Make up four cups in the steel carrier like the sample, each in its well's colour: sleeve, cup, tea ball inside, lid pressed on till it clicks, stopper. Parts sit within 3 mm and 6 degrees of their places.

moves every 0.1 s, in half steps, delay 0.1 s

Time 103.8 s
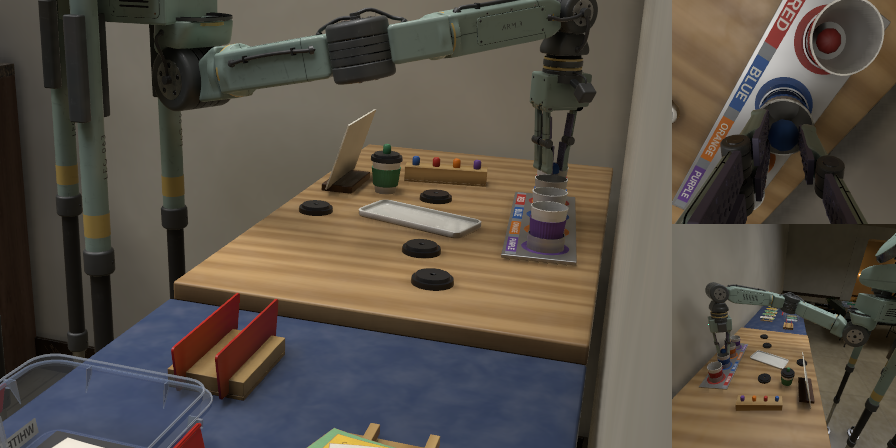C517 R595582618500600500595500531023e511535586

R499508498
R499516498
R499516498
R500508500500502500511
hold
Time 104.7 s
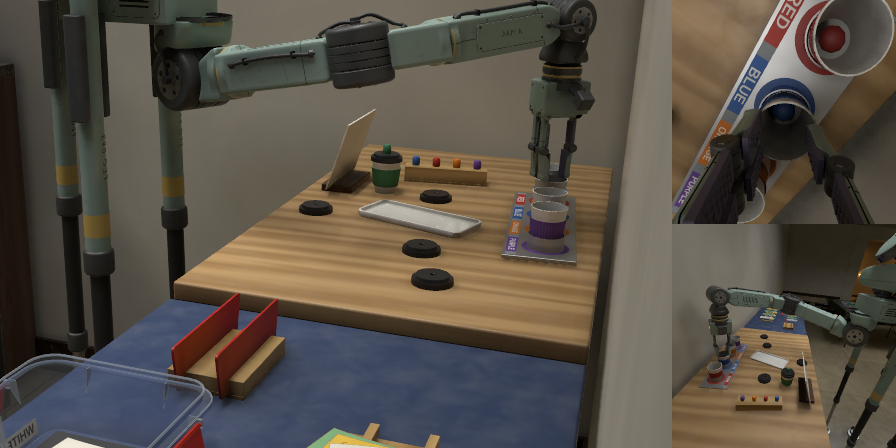C517 R595585617500600500595500530035e511537585

R480490497500500500508
R465486495
R467502494e475494473
R477526497e484504479
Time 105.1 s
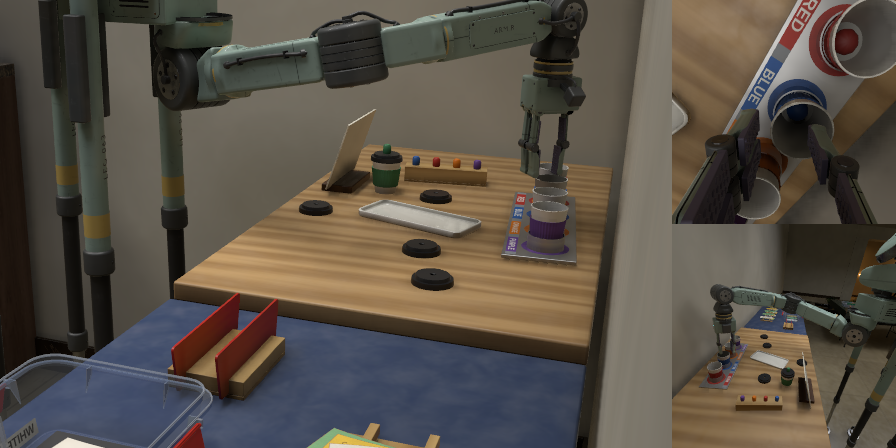C517 R590584617501600500595499530042e508536582

R490544499e492518486
R497552499e501526493
R499544498e499522494
R499532498
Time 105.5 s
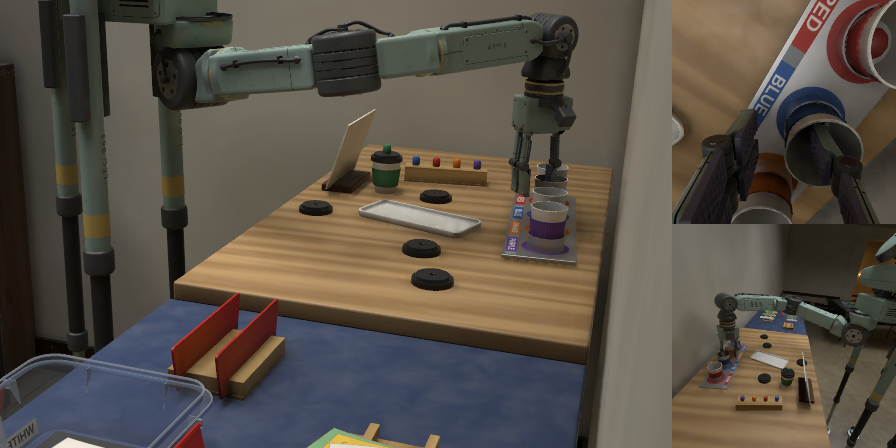C517 R588593616500600500595500530043e506539578

R500518500
R500510500
R502504499
R502502496
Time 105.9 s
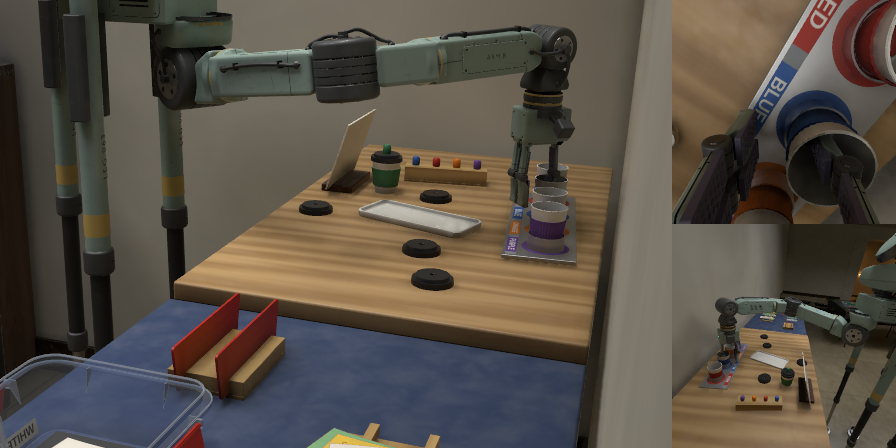C517 R588596616500600500595500530043e506542578

hold
R502502496
R502500496
R501496497
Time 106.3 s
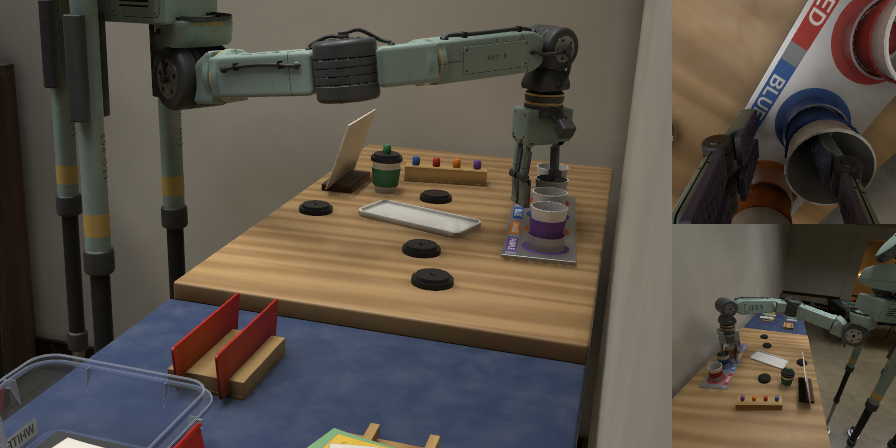C517 R588596616500600500595500531043e506542578

R499478498
R500458500
R500442500e500466509
R500444500
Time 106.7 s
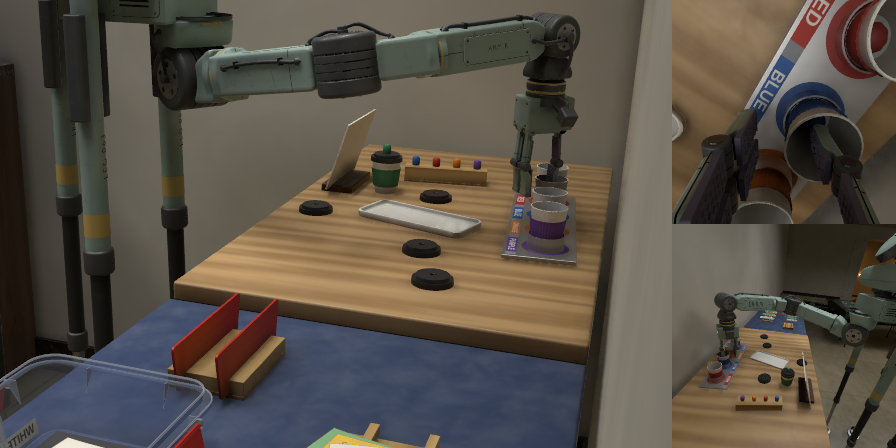C517 R588590615500600500595500530043e506540578

R501466502
hold
R500500500
hold
R497498502
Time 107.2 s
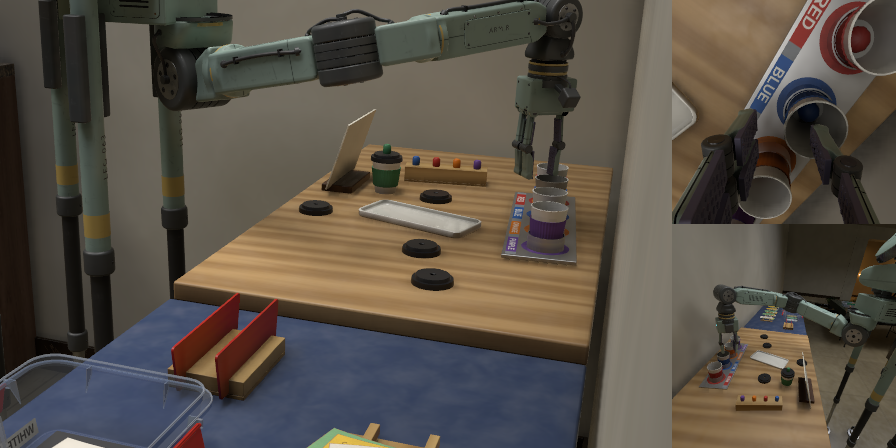C517 R588584615500600500595500530043e506535579

R487488510500504500500
R473480522500512500531
R451490539500524500500
R429506554500532500500e473488476
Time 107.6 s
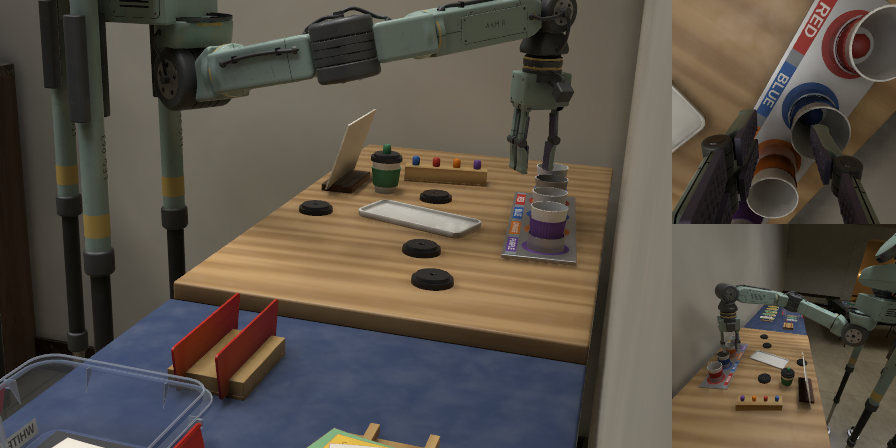C517 R585581618500600500596500527043e505534578

R422518560501536502500e474490478
R420524561501536502500e479494482
R423528562501536502500e479496484
R421532563501536502500e484496488
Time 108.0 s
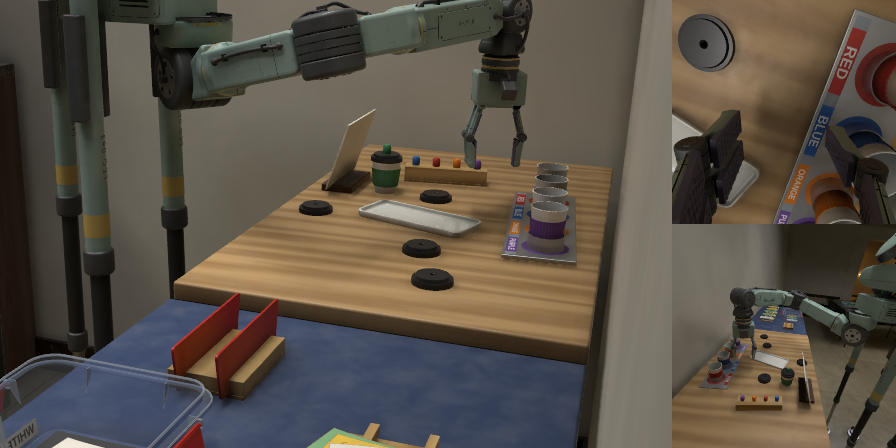C517 R569585630500600500600500501071e499532573

R423540559501536502500e491500492
R431544553501532502500e493502492
R453546535501522502500
R476544518501510502500
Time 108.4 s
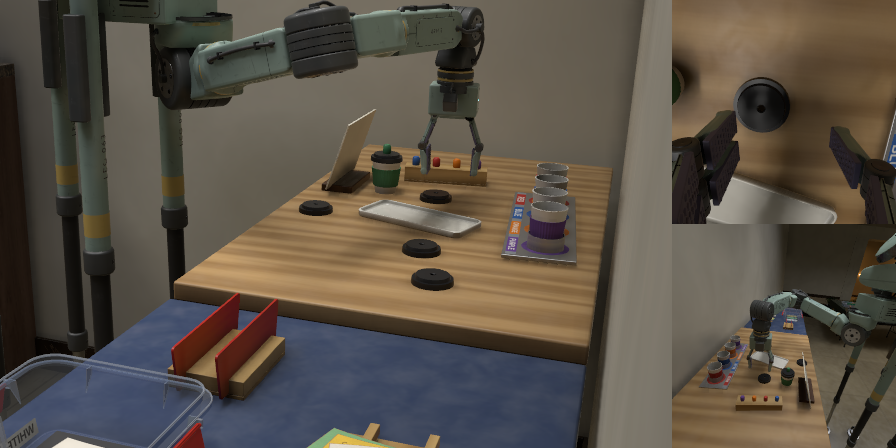C517 R553593642501600500597499475074e497531572

R491528508503504501500
hold
R500500500500500500500
hold
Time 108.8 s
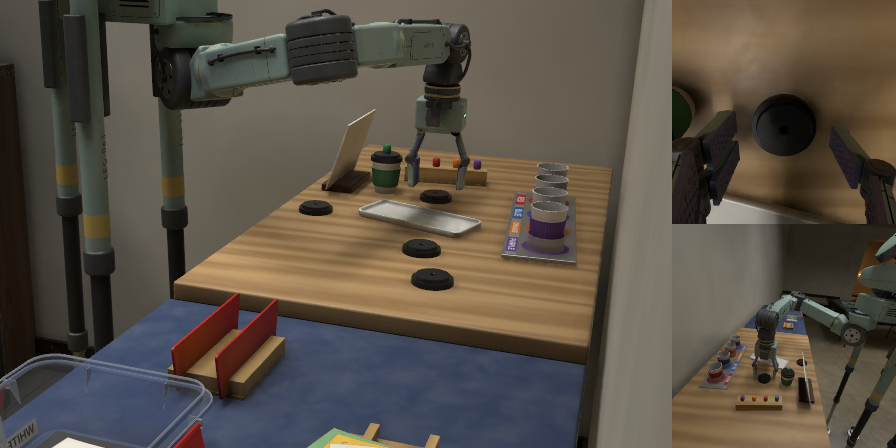C517 R549599645500600500596500470074e497534571

R502502499
R502512499
R501522502
R499524503
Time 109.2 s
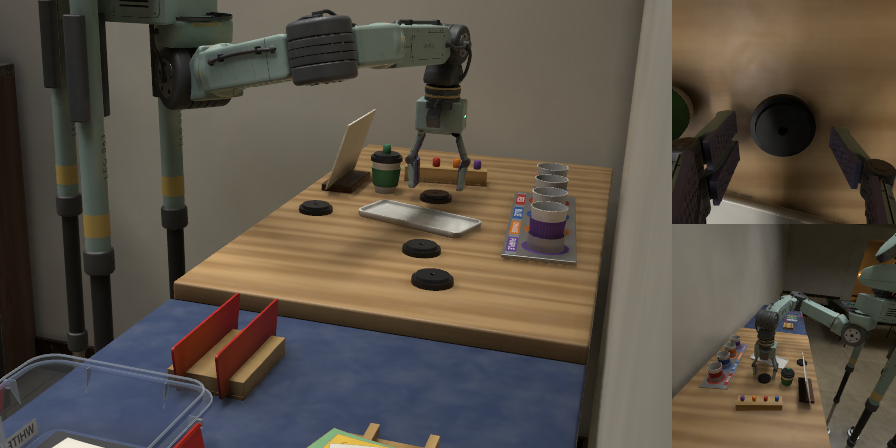C517 R550600645500600500596500471074e497535571

R500520500
R499510498
R500502500
R500500500
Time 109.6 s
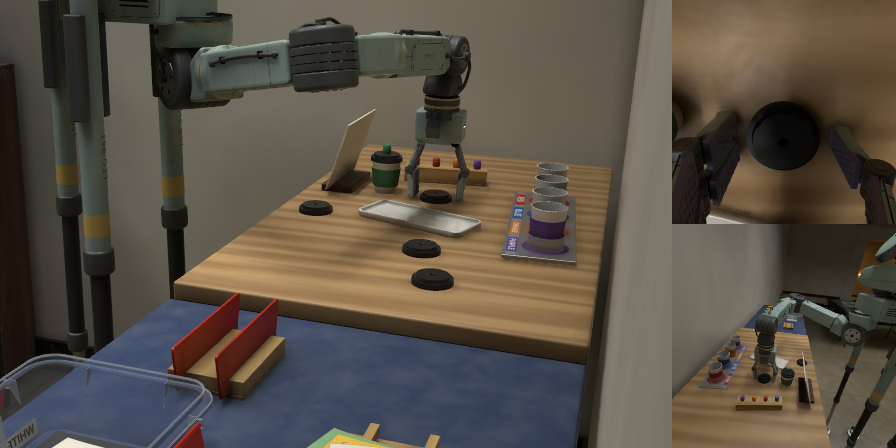C517 R550604645500600500596500471074e498537571

R500500500500500500482
hold
R500502500
hold
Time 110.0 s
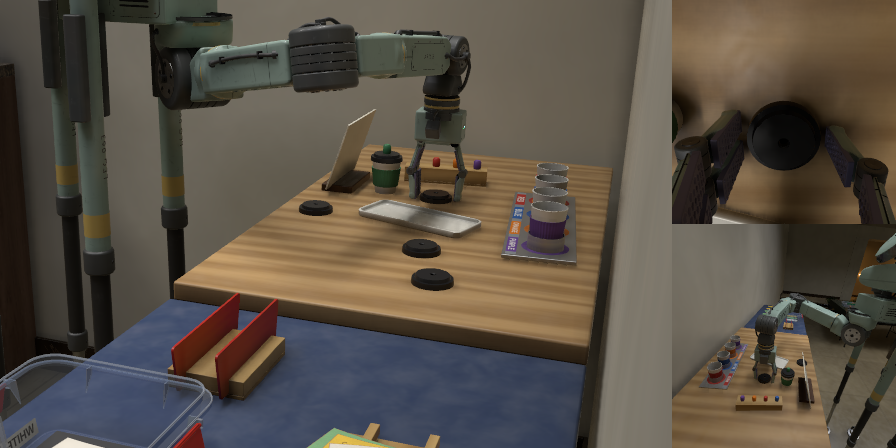C517 R550604645500600500596500471063e498537571

hold
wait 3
R503480498500502500500e497484502
R512458493500504500500e496474505
R536446478500514500500e498476505
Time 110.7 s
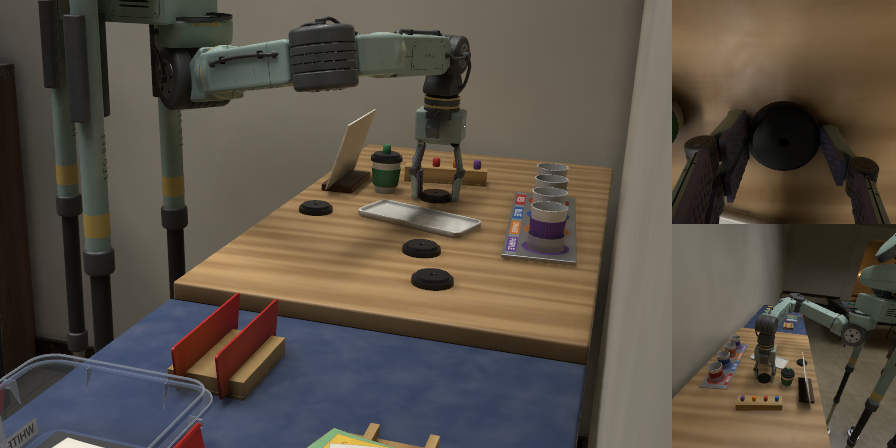C517 R550601645500600500595500470058e497534571

R560450464500524500500e506482510
R576452455500530500500e511482515
R581454452500532500500e516482521
R584454450500532500500e521484525
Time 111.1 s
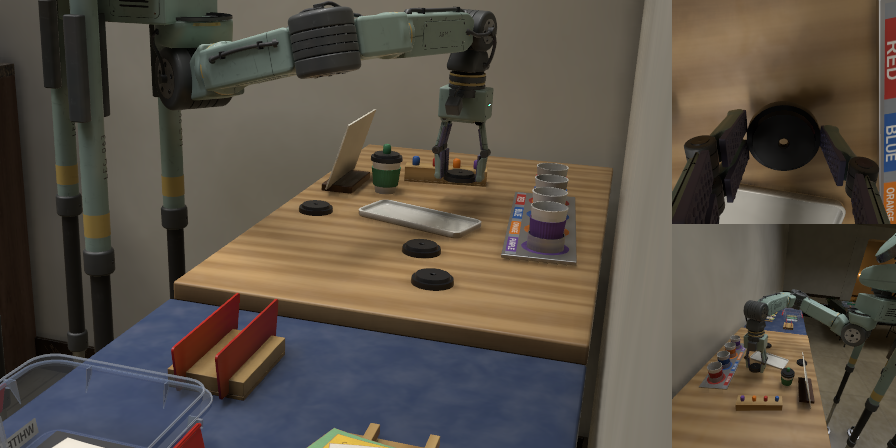C517 R561591638500600500590500456058e498531573

R582458449499532498500e525488527
R583462448499532498500e528488533
R583468451499532498500e532492537
R581476452499530498500e537498541
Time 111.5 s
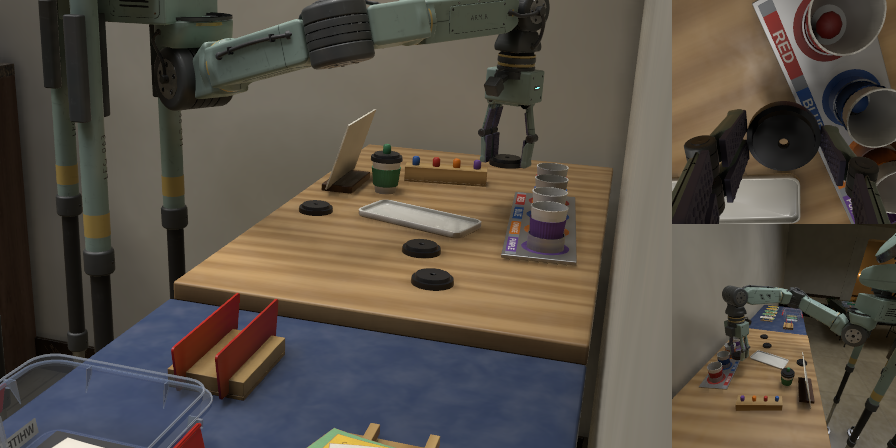C517 R580582627499600501576501435058e503528579

R572492457497528499500e533506539
R546516472497518499500e523512524
R521532488499508498500
R505526497
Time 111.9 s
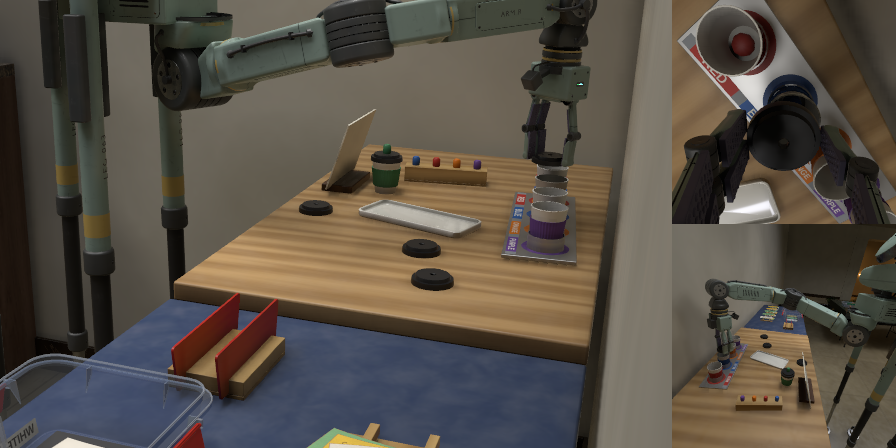C517 R594580618499600501562501422058e511529587

hold
hold
hold
R502510499
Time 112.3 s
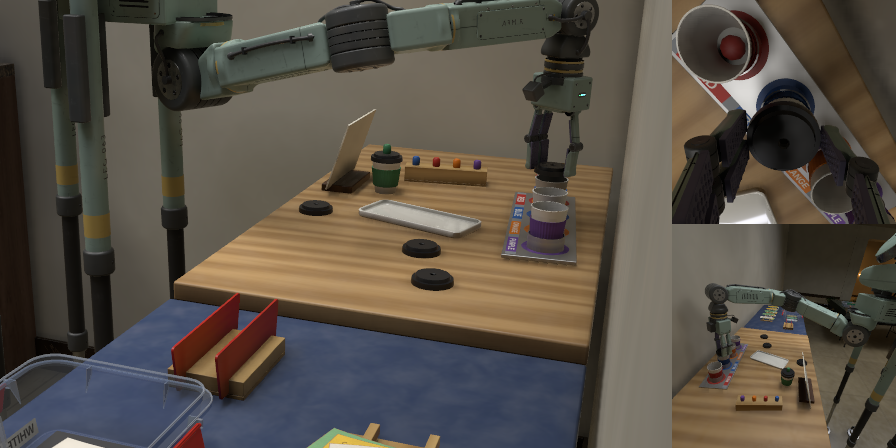C517 R595583618500600500561500421058e511531587

R502518499
R502518499
R500514500
R500510500
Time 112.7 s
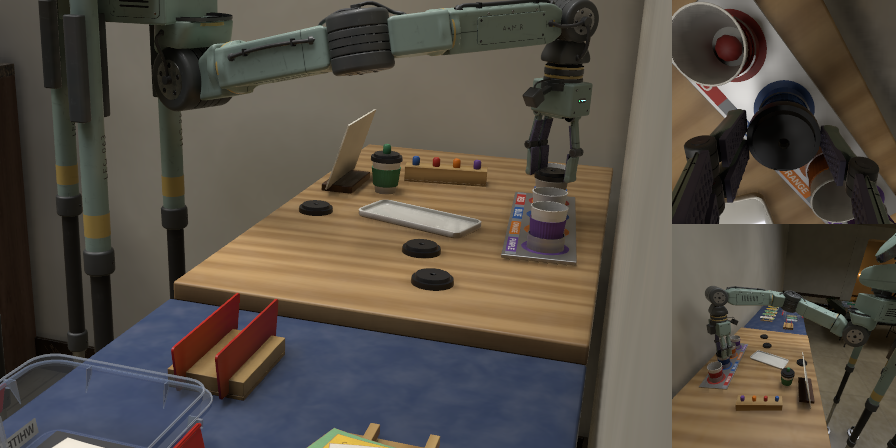C517 R595586618500600500561500421058e511533586

hold
hold
R500500500
R500494500
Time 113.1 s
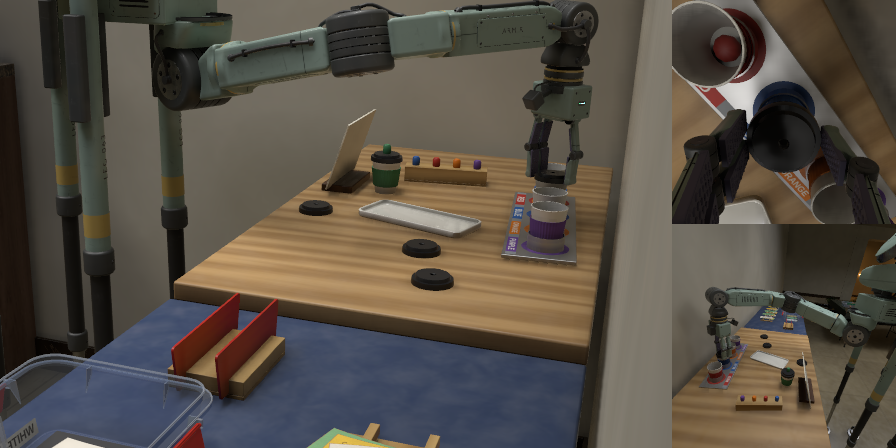C517 R595587618500600500561500421058e511533586

R498494501
hold
R500500500
R500506500
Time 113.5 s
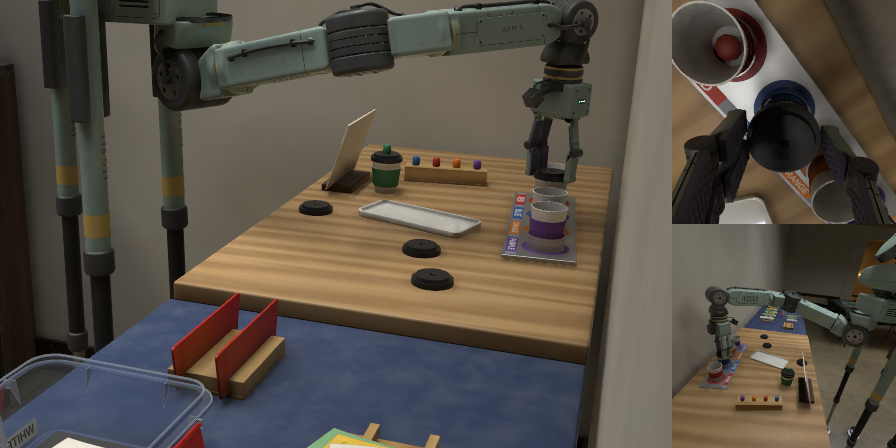C517 R595586618500600500561500421058e511533586

R500508500
R500506500
hold
hold
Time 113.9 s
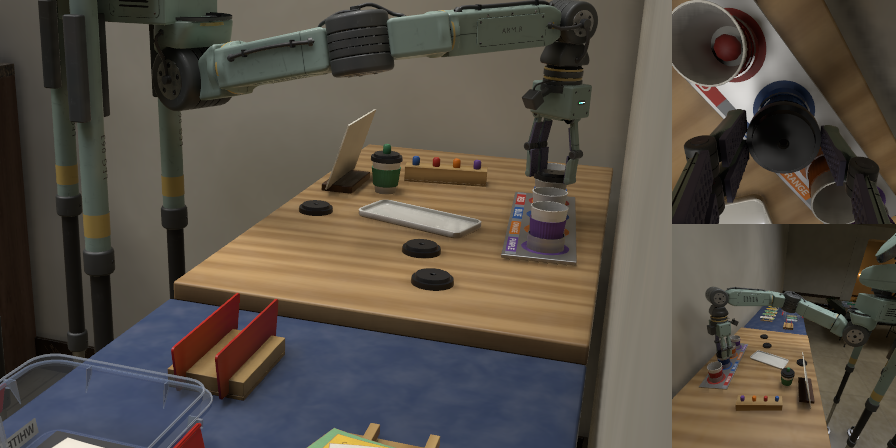C517 R595586618500600500561500421058e511533586

R500500500
R500496500
R499496498
hold
R500502500
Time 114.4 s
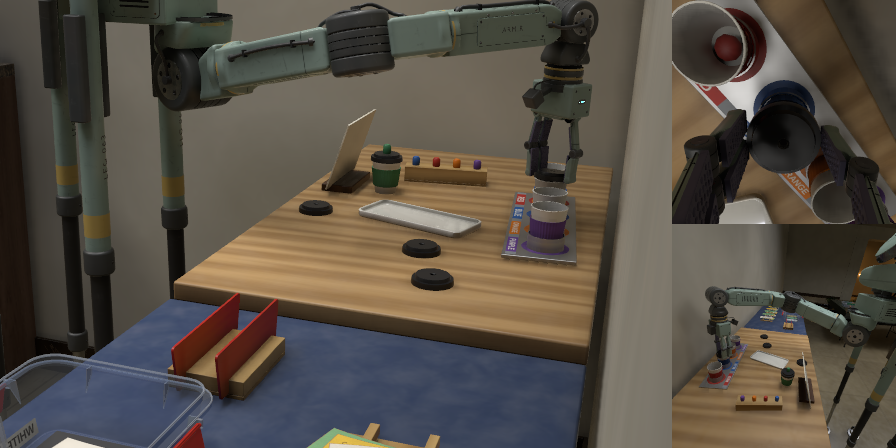C517 R595586618500600500561500421058e511533586

R502506499
R502506499
R500504500
hold
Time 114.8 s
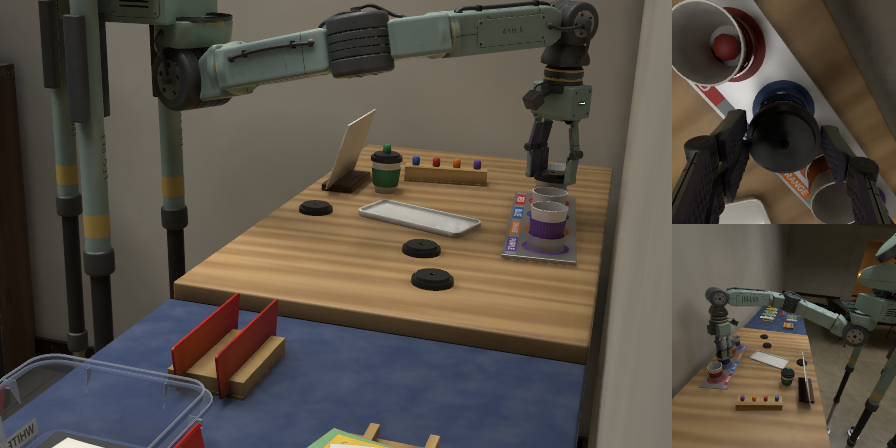C517 R595586618500600500561500421058e511533586

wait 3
R500502500
hold
hold
R500502500500500500509
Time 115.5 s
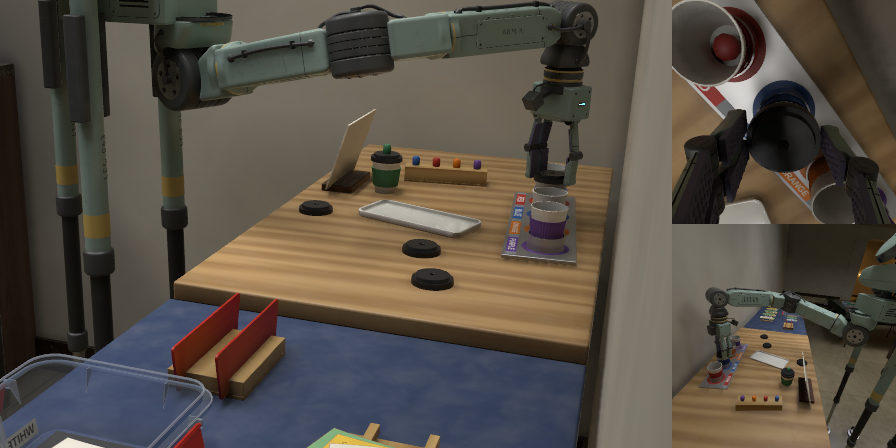C517 R595587618500600500561500421058e511534586

hold
hold
hold
R500490500
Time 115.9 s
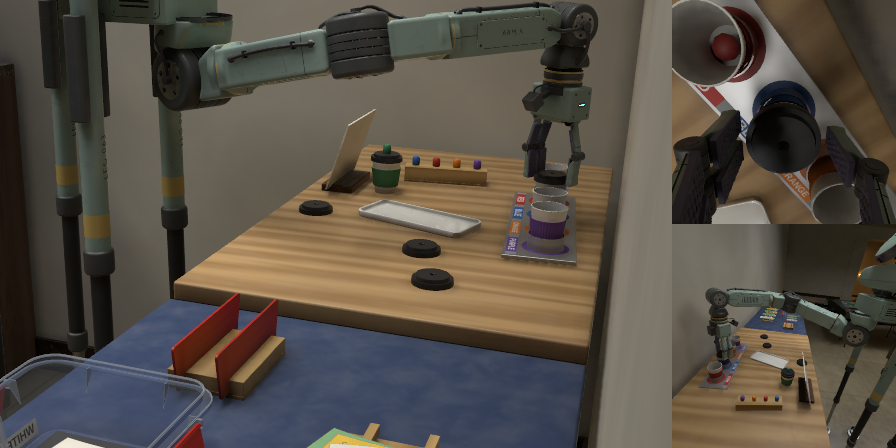C517 R595587618500600500561500421067e511534586

R500474500e498480505
R500470500
R500480500
R500492500
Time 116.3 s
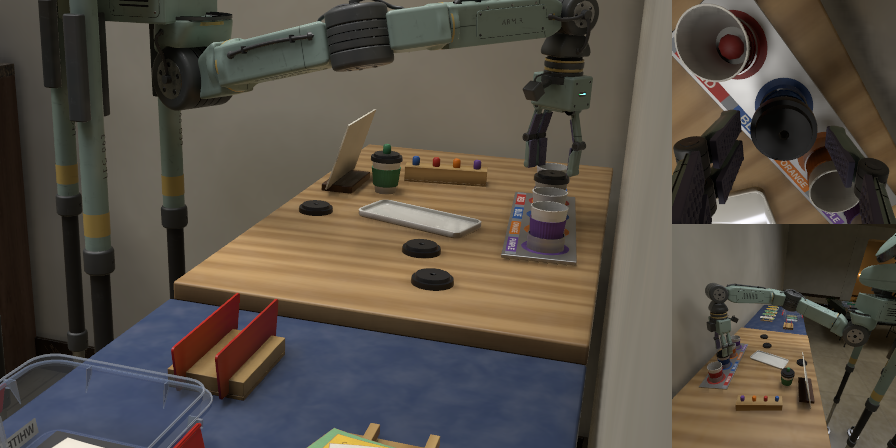C517 R595582618500600500562500421067e511531586

hold
hold
R500500500500500500463
hold
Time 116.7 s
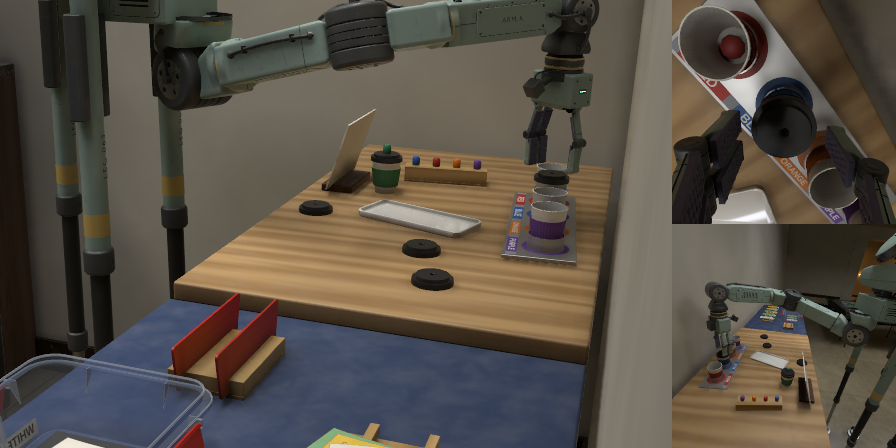C517 R595582618500600500561500421067e511530587

hold
hold
hold
hold
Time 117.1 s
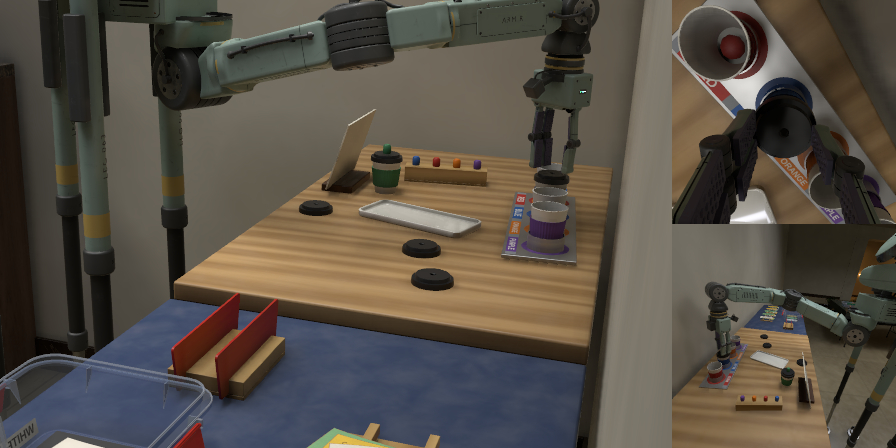C517 R595582618500600500562500421040e511530587

hold
hold
R500502500
R500508500
R500514500
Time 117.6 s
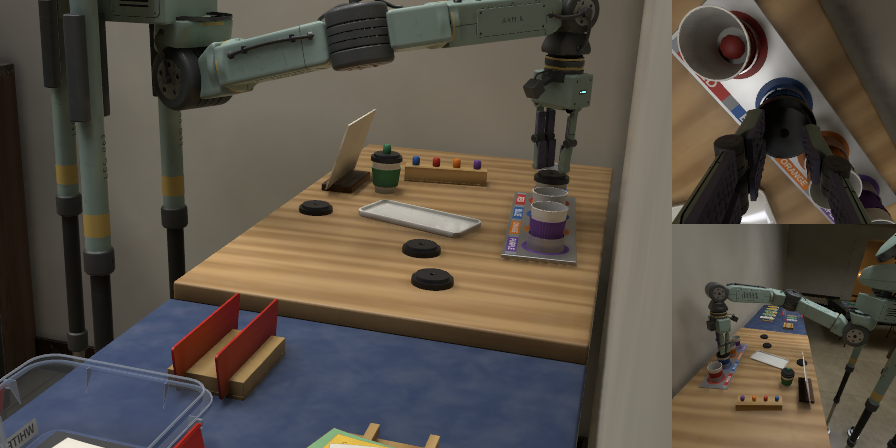C517 R595582618500600500562500421030e511530587

R500512500
hold
hold
R500512500
R500516500
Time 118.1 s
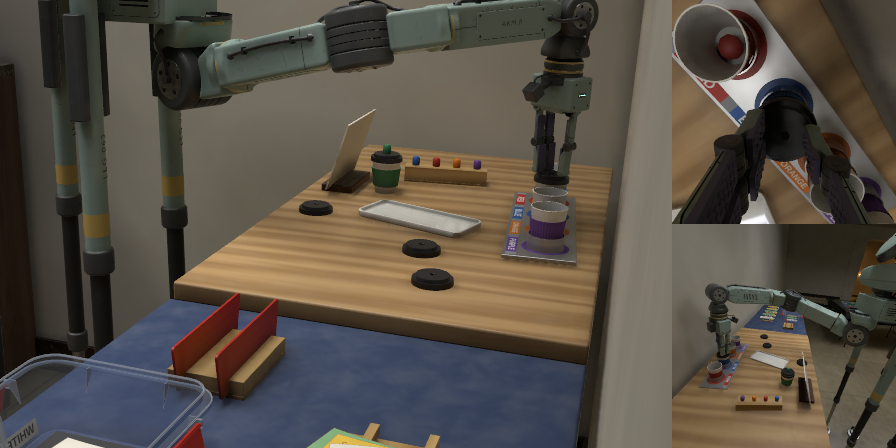C517 R595583618500600500561500421030e511531586

R500520500
R502524499
hold
hold
R499502498
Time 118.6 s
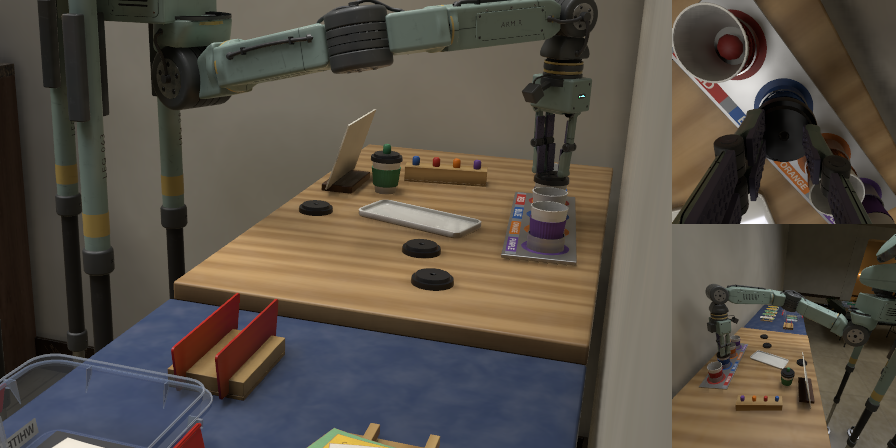C517 R595584618501600500561500421030e511532586

R494482494500504500540
R472474479500512500540e474476478
R448474461500520500540
R433490446500528500538
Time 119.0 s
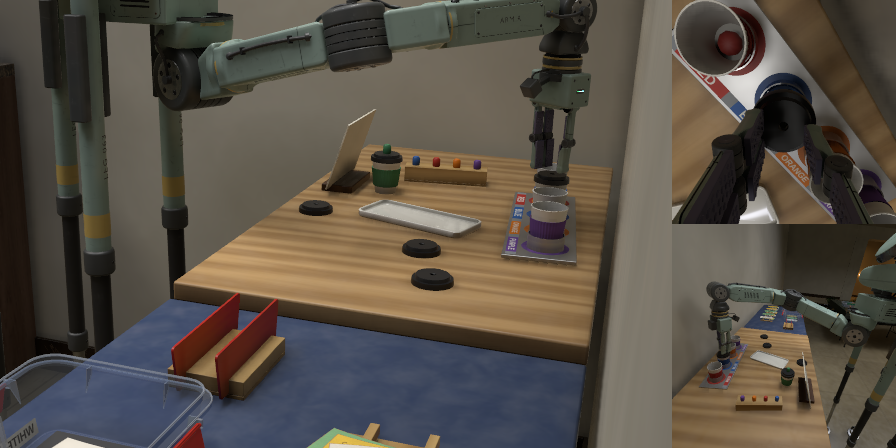C517 R593581616500600500558500419035e508529584

R424506439500534500500
R422514439501534502500e422490439
R419516438501534502500e417490443
R420518440501534502500e419496449
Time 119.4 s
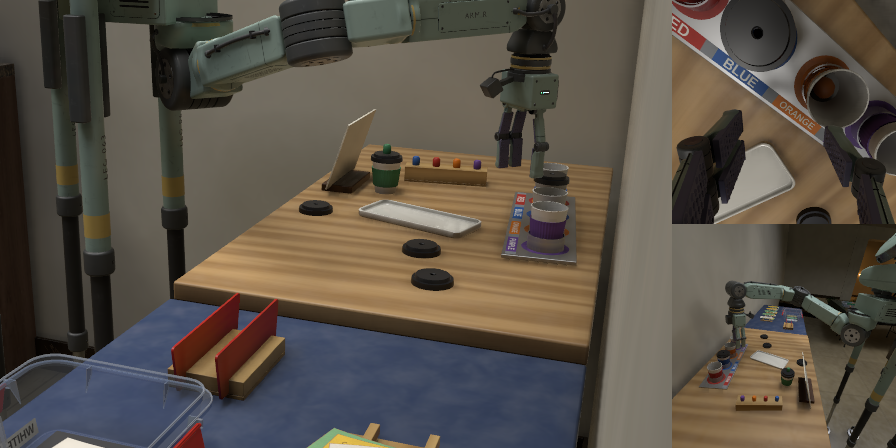C517 R575581601501600500535500406073e488526567

R423520440501534502500e418496457
R421522437501534502500e417496462
R422524439501532502500e414498466
R423524440501532502500
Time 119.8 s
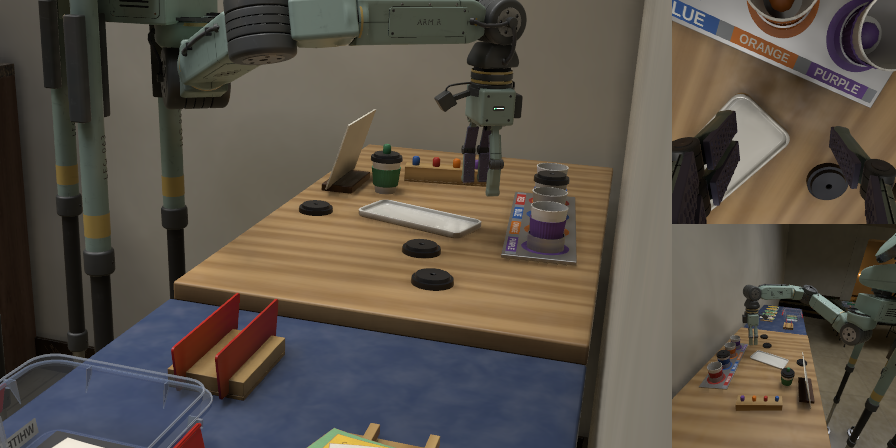C517 R557586588501600500510500400073e469525558

R423528440498532501500
R426534443498532501500
R435538450501528502500e430508487
R454540464501520502500e454510492
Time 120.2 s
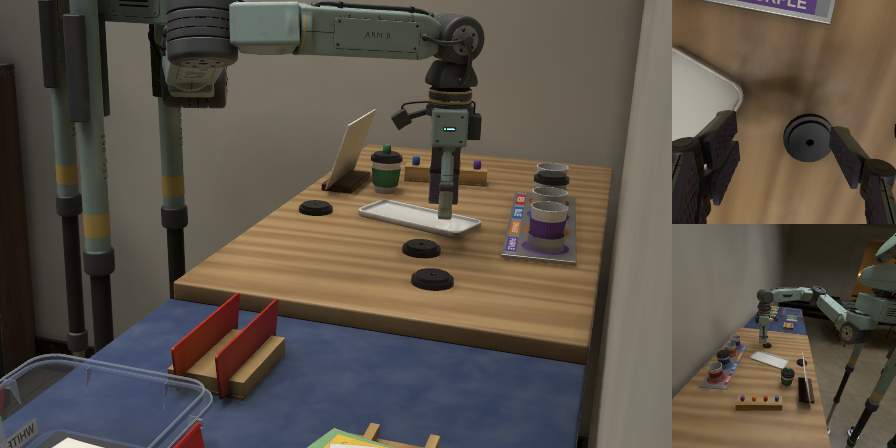C517 R543591577501600499489500401073e455527554

R479538482500510500500e478512494
R493524495
hold
hold
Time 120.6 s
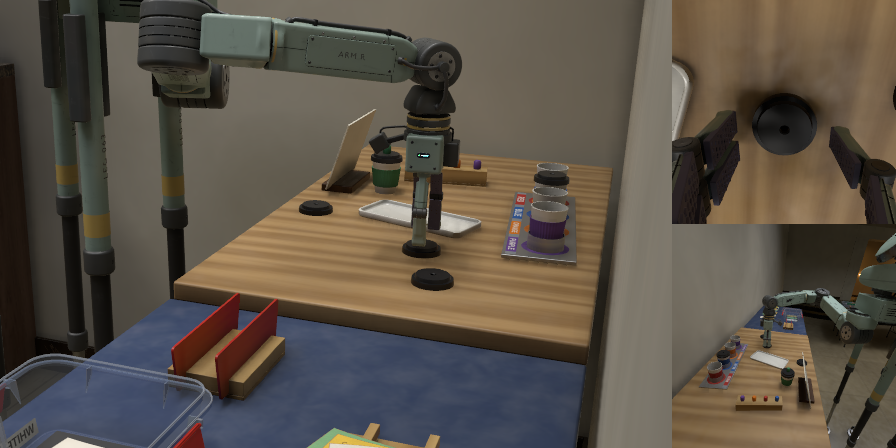C517 R537599571500600500479500402073e448529552

hold
hold
R500512500
R500524500
R500526500
